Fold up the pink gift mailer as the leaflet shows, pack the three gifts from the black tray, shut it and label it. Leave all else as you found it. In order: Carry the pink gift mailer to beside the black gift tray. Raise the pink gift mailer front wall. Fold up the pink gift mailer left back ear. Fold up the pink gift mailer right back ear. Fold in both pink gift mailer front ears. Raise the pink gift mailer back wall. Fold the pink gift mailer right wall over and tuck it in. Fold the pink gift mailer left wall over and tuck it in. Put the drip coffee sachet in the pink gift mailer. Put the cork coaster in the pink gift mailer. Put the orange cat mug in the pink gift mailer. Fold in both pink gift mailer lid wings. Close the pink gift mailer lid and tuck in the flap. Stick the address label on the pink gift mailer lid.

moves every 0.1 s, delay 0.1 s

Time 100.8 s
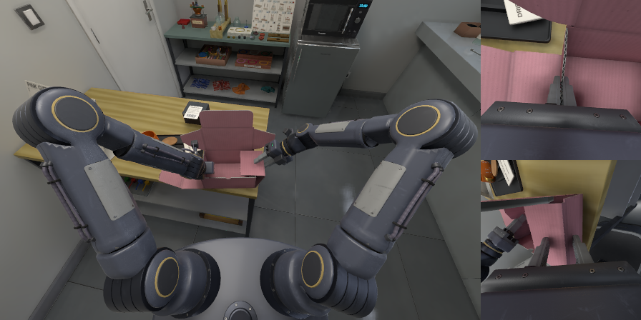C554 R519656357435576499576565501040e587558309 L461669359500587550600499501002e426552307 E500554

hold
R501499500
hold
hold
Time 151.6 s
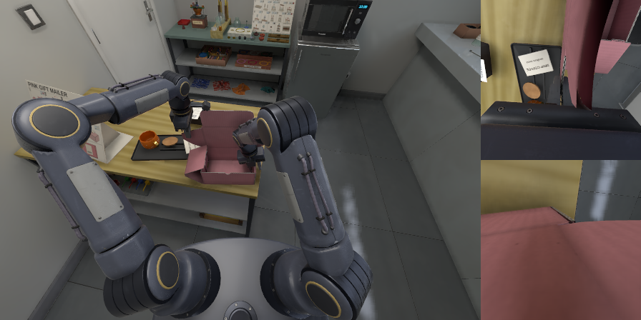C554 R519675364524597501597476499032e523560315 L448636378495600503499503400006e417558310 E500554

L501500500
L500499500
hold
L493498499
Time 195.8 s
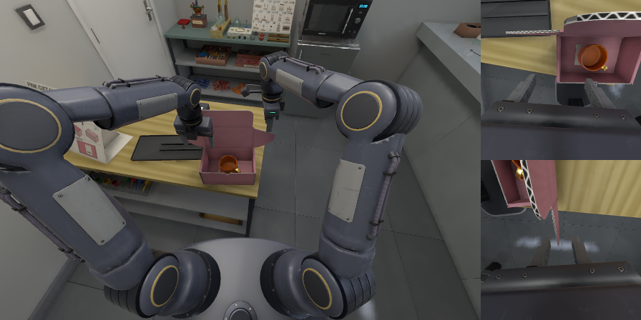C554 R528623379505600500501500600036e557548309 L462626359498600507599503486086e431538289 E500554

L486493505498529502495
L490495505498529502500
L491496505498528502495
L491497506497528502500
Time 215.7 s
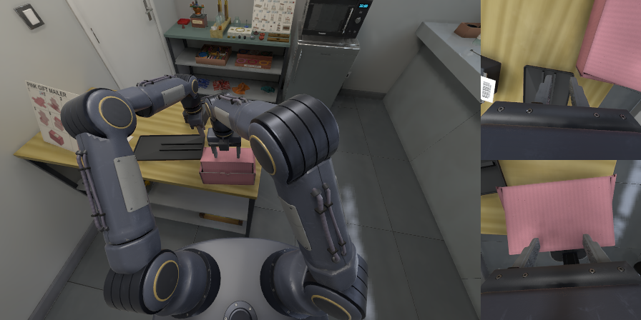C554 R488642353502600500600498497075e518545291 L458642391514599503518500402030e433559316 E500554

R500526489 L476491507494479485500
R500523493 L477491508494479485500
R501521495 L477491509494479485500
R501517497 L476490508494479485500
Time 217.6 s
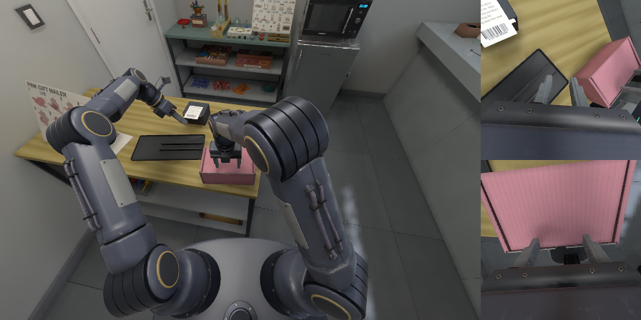C554 R490646351501600500600499497075e519544292 L438636401557582509567460438030e414574319 E500554

R533485524e513500510 L492501515493476483500
R537488527 L490501516493476483500
R538489529501501500497 L488501516494476483500
R534490526 L489501516494476483500
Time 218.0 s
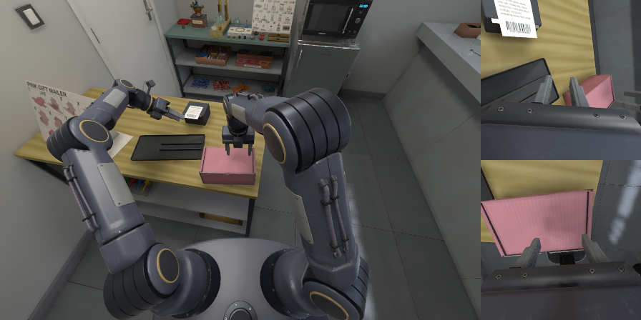C554 R504640362501600500600499497069e526544297 L433637408571566525571436469030e407580318 E500554

R522493516500500500497 L488501516493476483500
R509497505 L488501516493476483500
R501500499500500500497 L487501516494476483500
L487501516494476483500
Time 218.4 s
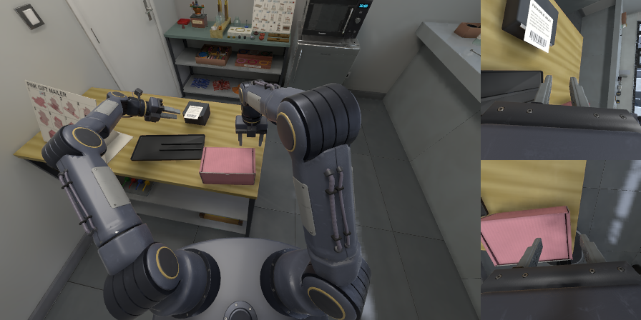C554 R511638368501600500600499496063e529545299 L428638416573551545557418500030e402583316 E500554

R501500498500500500497 L488502515493476483500
L490506513493477484500
R501499499501500500497 L491518510495483488500
L493527508498491493500
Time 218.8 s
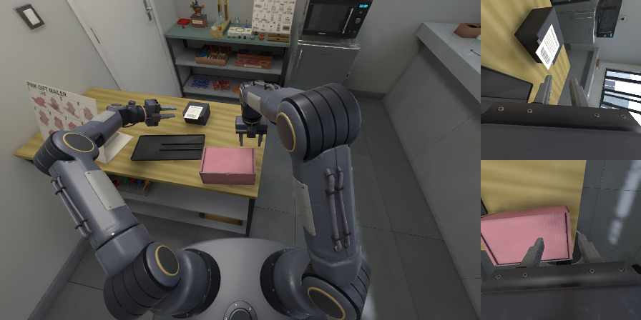C554 R511638368501600500600499496060e529545299 L423640422566541563534409523030e399585314 E500554

R501499499500500500497 L495520504500496497500
hold
R501499499500500500497
R501500499
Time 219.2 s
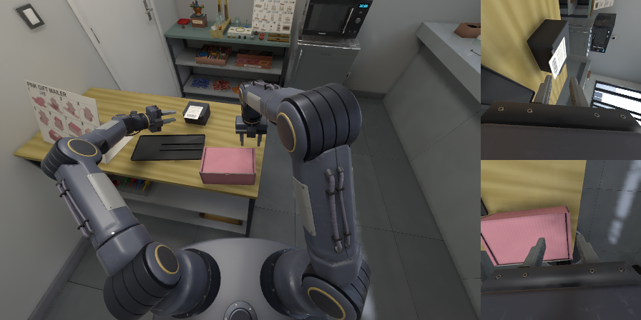C554 R511638368502600501600498496051e529545299 L421648424564537568525407527030e397591315 E500554

R501500499500500500497
hold
R501499498500500500497
hold
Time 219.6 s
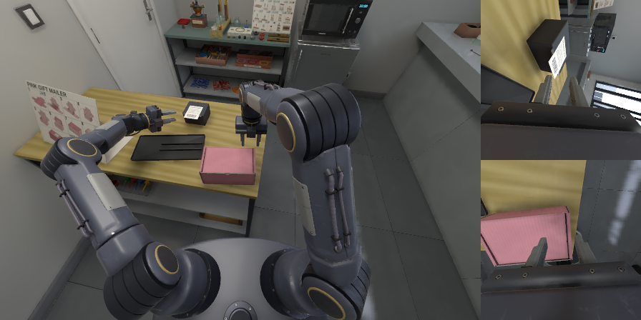C554 R511638368502600500600498496048e529545299 L421648424564537568526407527030e397591315 E500554

R502499499500500500497
hold
R501499499500500500497
hold
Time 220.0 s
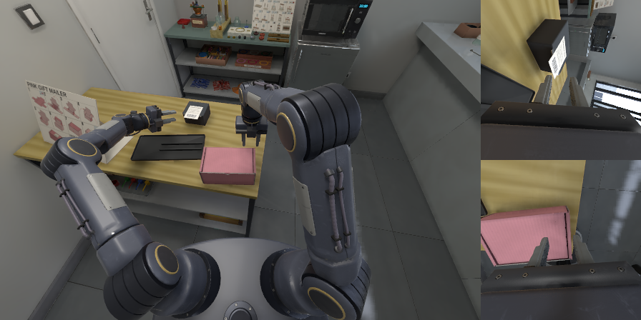C554 R511638368502600500600498496039e529545299 L421648424564537568526407527030e397591315 E500554

R501500499500500500497 L501499499
R501500499
R501499499500500500497
L504505502503500498500
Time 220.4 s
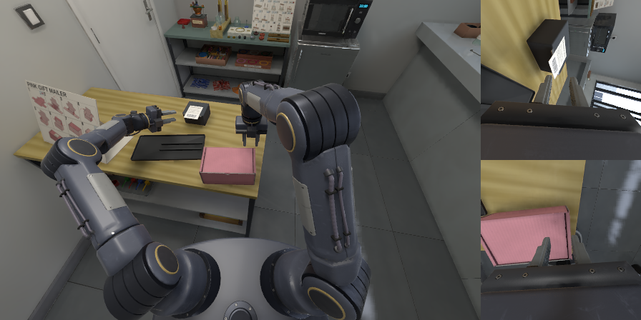C554 R511638368502600500600498496036e529545299 L421648424564537568526407527030e397591315 E500554

R501499499501500501497 L507517506508500493500
R501500499 L509525510511500490500
R501500499500500500500 L511523512512500489500
L513517512509500491500
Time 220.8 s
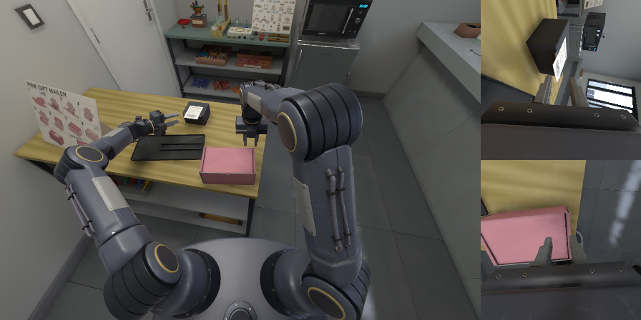C554 R511638368501600501600499496030e529545299 L423654427566525570518403518030e396602317 E500554

L515510513505500495500
L517503515503500498500
L518500516502500499500
L514500512501500499500
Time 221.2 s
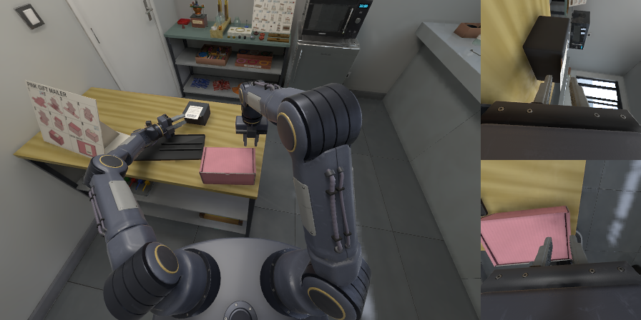C554 R511638368502600501600498496030e529545299 L430660434568512572508401509030e403618323 E500554

L507500505
hold
hold
L501498498500500500497
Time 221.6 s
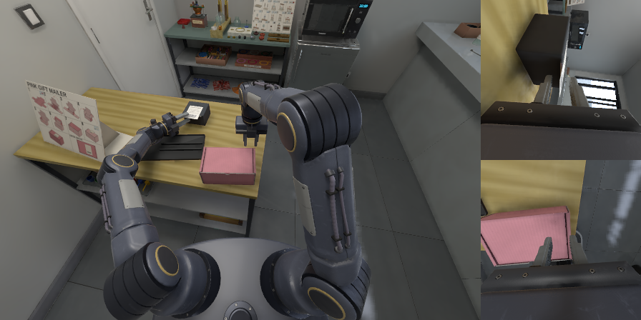C554 R511638368502600501600498496030e529545299 L432660437569511572508401508030e405620324 E500554

hold
hold
hold
L501499499501500500497
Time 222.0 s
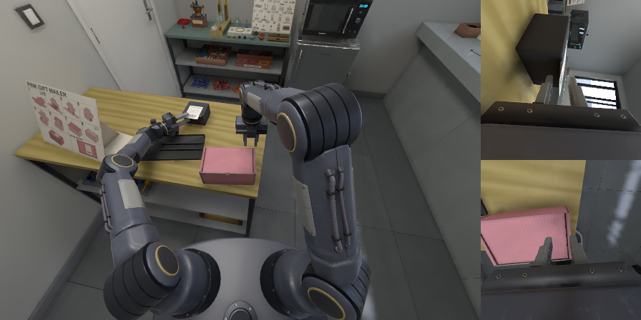C554 R511638368502600501600498496030e529545299 L432660437569511572508401508027e405620324 E500554

hold
L501499499500500500497
hold
L502498498500500500497
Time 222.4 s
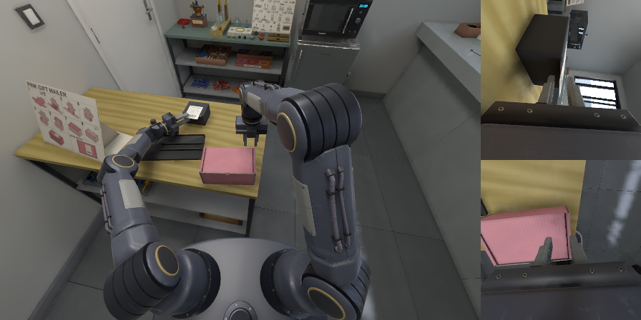C554 R511638368502600501600498496030e529545299 L432660437568511572507401508021e405620324 E500554

hold
L501499499500500500497
hold
L501499499500500500497
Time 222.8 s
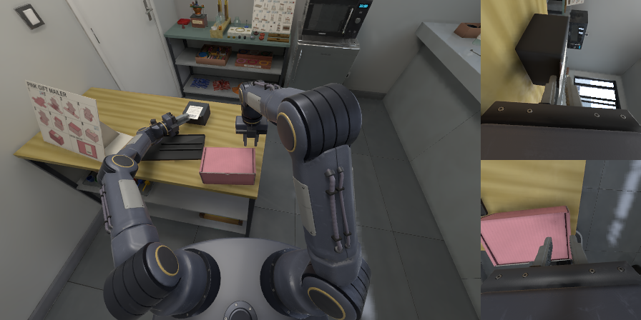C554 R511638368502600501600498496030e529545299 L432660437569511572507401508015e405620324 E500554

hold
L501498498500500500497
hold
L501499499500500501497
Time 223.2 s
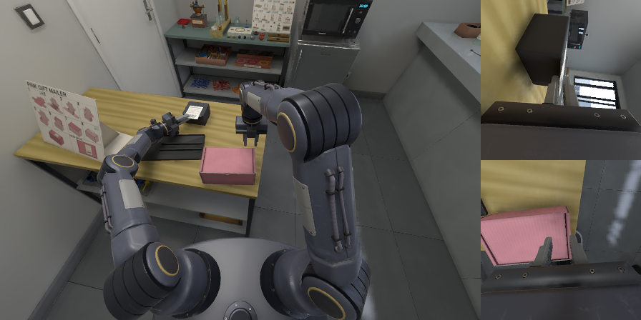C554 R511638368502600501600498496030e529545299 L432660437569511572507401508008e405620324 E500554

L501499499
hold
L501500499500499500500
hold
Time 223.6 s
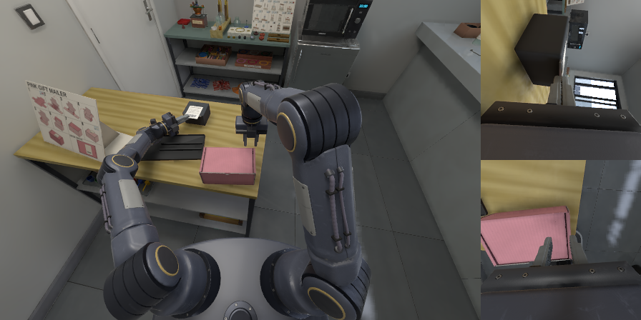C554 R511638368502600501600498496030e529545299 L432660437568511572508401508001e405620325 E500554

L501500499500500500497
hold
hold
hold
hold
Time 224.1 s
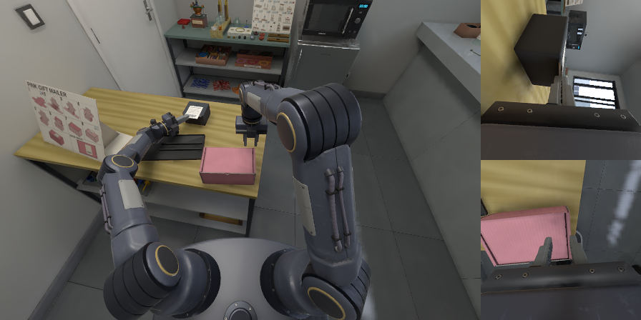C554 R511638368502600501600498496030e529545299 L432660437568510572507400507000e405620325 E500554

L501496498
L499489497
L497477494
L493467490499500502500
L491461488498500502500
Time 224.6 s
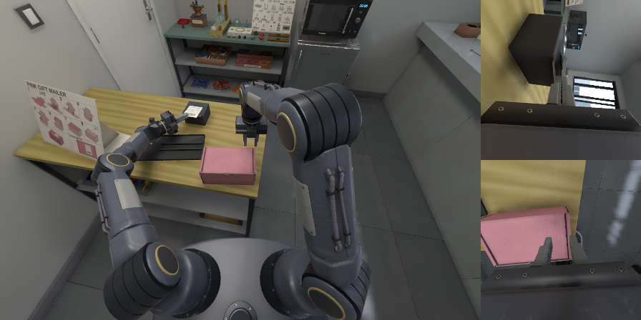C554 R511638368502600500600498496030e529545299 L431655436568510572507401508000e402615323 E500554

L490458488498500502500
L493468490
L497484494
hold
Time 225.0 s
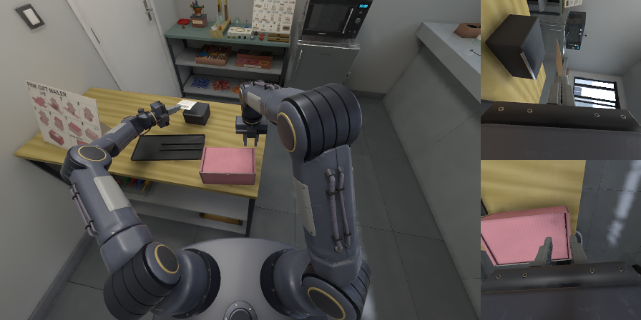C554 R511638368502600501600498496030e529545299 L427639432568514572510401510000e397599317 E500554

hold
hold
L513497483500499501500
L525496466500498501500
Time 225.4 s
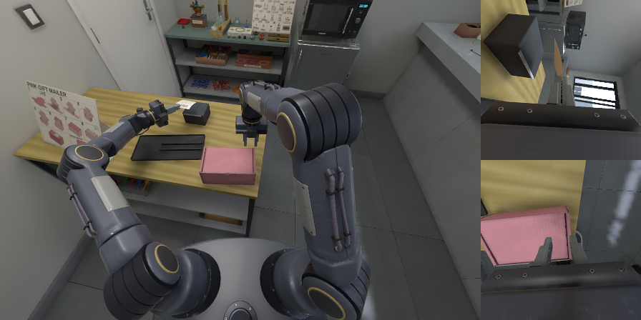C554 R511638368502600500600498496030e529545299 L427639431568514572510401510000e395597315 E500554

L530494458500498500500
L532496457499498500500
L531496459499498501500e484487474
L531496459500498501500e484494475
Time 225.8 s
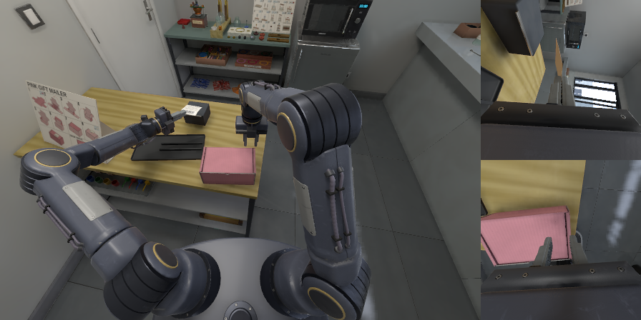C554 R511638368502600501600498496030e529545299 L438637416565515574510401511000e388590305 E500554

L531496459500498500500e482504475
R500499499 L529497461499498500500e480518476
L525497468e481527479
L520497474500499500500e484529482
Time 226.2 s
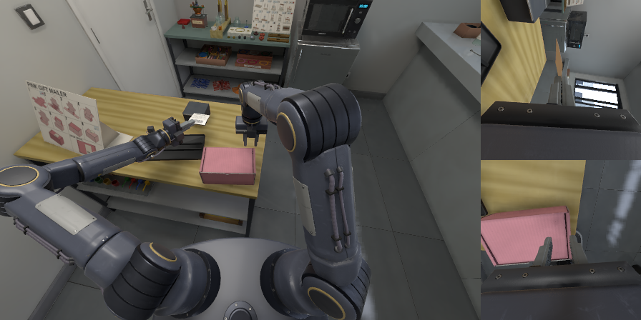C554 R511638369502600501600498496030e529545300 L452636397562516577510401513000e377595291 E500554

L519497476e493511490
L522497472e505476499
L527496466501499501500e515454506
L529496462500497501500
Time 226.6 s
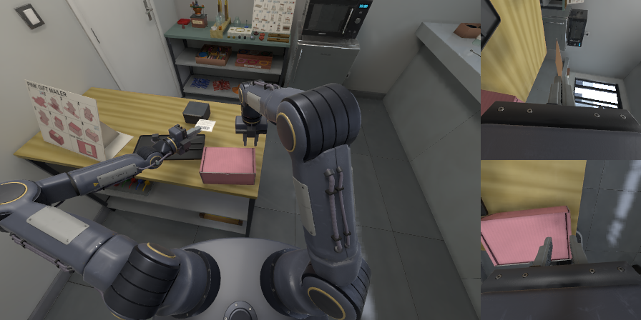C554 R511638369502600500600498496030e529545299 L459635387561516577510401513000e377594288 E500554

R501500499 L529497461
L530496460499497500500e520470509
L529496460500497500500e518479511
L529497460500498501500e518485514
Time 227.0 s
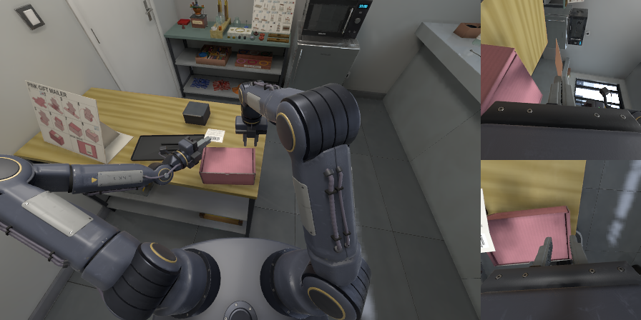C554 R511638369502600500600498496030e528545300 L473634369557517580510401514000e387573293 E500554

L528498463499498501500e518491518
L528504472499498500500
L530514484
L526518494500499500500
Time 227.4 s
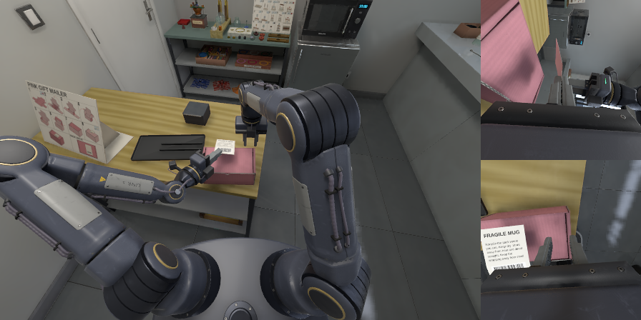C554 R511638369502600501600498496030e528545300 L483634356555518582510402515000e393572300 E500554

L514510498
L504502499
hold
hold
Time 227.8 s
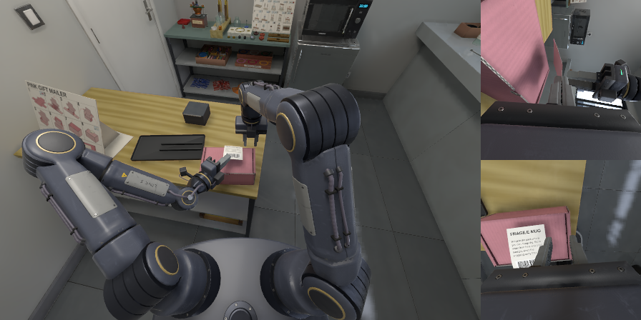C554 R511638369502600501600498496030e528545300 L490639354554518582510402515000e398579311 E500554

R487505500 L500507498e496512503
R474511499 L500515496
R469514499500499500500 L499519496
R473515499 L500519496
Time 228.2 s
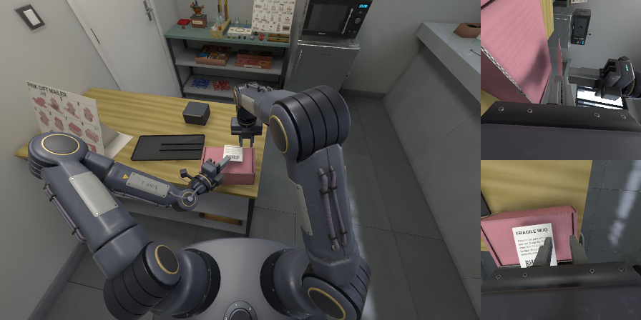C554 R504641369502600500600498497030e523548301 L490643354554518582510402515000e397586313 E500554

R478521499 L501519496
R482526499 L501518496e497524506
R491521499 L500510497
R498513499
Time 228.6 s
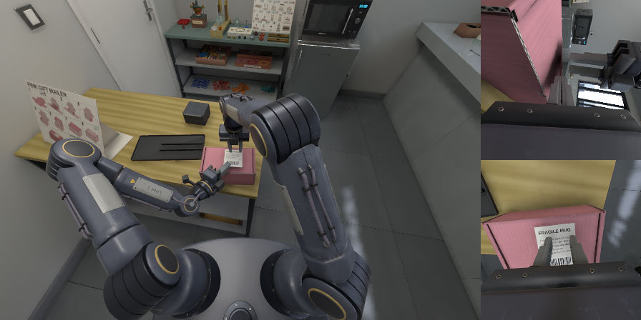C554 R495649369502600500600498497030e518553304 L490650353554518582510402515000e396594316 E500554

R501509498
R501508499 L502499499500500500512
R501506499
L501499500
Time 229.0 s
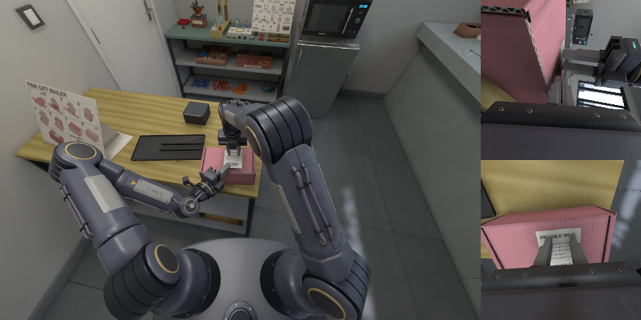C554 R494654369501600501600499497029e517555305 L489651353554518582509402515000e396595316 E500554

L501497499
L501496499
L501497499
L499498498
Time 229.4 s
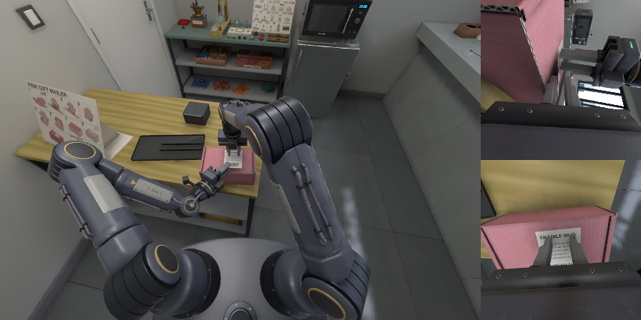C554 R494654369501600501600499497029e517555305 L490650353554518582510402515012e396594316 E500554

L494497490
L488496481
L481494479
L475491482e478485470
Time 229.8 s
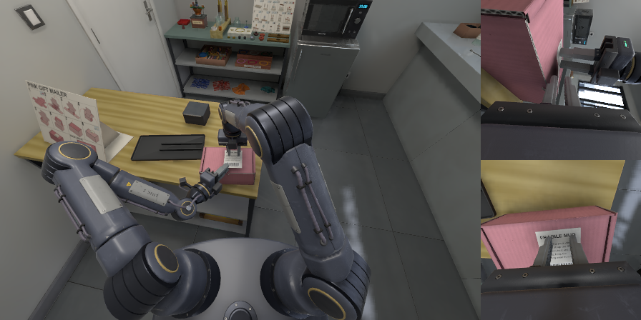C554 R494654369501600501600499497029e517555306 L487649349554518582510402515012e394592313 E500554

L465487487e473471452
L460485492
L473491495
L492497498
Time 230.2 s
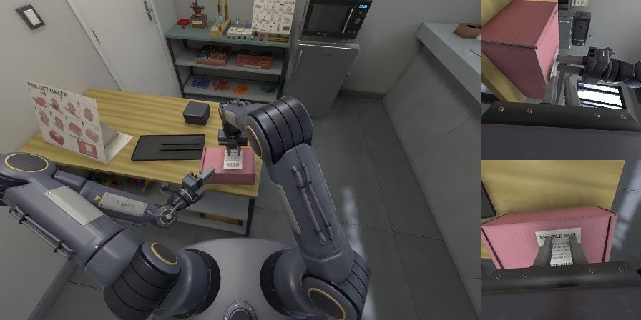C554 R494654369501600501600499497029e517555306 L471644343554518582510402515012e384578292 E500554

hold
hold
R499498499
R498492496
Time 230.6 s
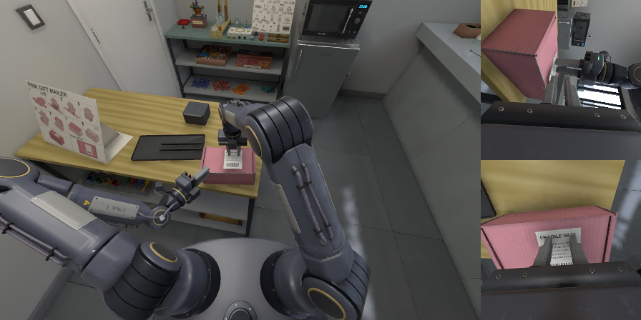C554 R494654369501600501600499497029e517555306 L470644343554518582510402515012e383578291 E500554

R498489485
R500490473
R500497468 L501499498
R500505471
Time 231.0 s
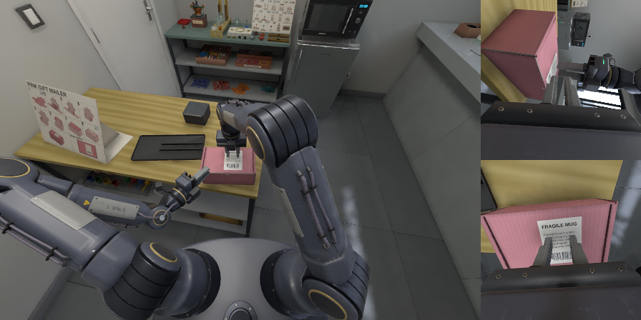C554 R493651363501600501600499497030e518551301 L470644342554518582510402515012e384578291 E500554

R501511482e494498493
R501513491
R501508497
hold
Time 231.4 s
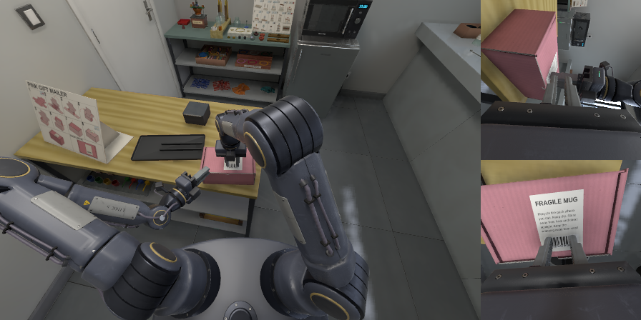C554 R493655355502600501600498497029e516548297 L470644343554518582510402515012e383578291 E500554

hold
R503483497 L481492500500500500540
R507464495499500500530 L465486501500500500540
R517458492500500500500 L474489498500500501540
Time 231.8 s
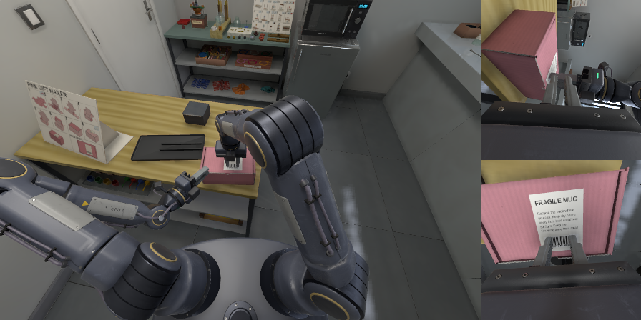C554 R494652354501600500600499497030e517547295 L467643343554518582509402515012e383575287 E500554

R529464490 L492496498500500500540
R536470489 L500499500500500500540
R539471487 L501499500500500500531e497503497
R540472486 Le497504498
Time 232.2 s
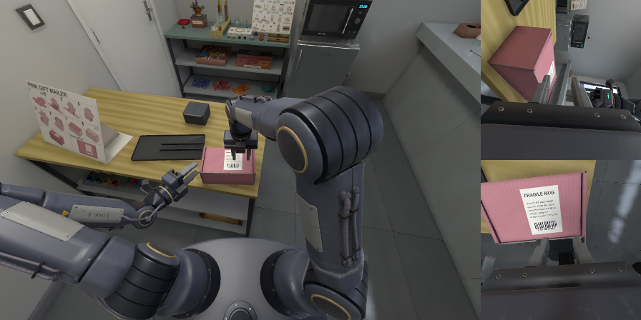C554 R504636351501600501600499497048e528538287 L460640343554518582510402515044e384567278 E500554

R537475486
R524485491
R508495497
hold
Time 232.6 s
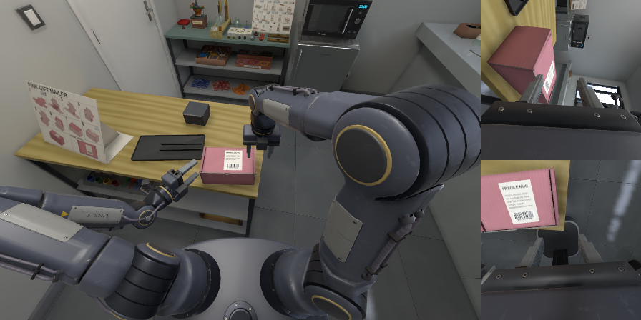C554 R518627346501600501600499497059e540533280 L460640343554518582510402515060e383568278 E500554

hold
hold
hold
L486484502
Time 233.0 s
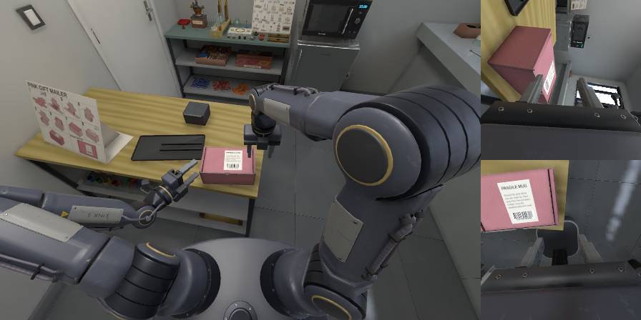C554 R518627346501600500600499497059e540533280 L460640343554518582510402515060e383568278 E500554

L472468505501500500500
L467462505
L470465505500500500500
L481478503
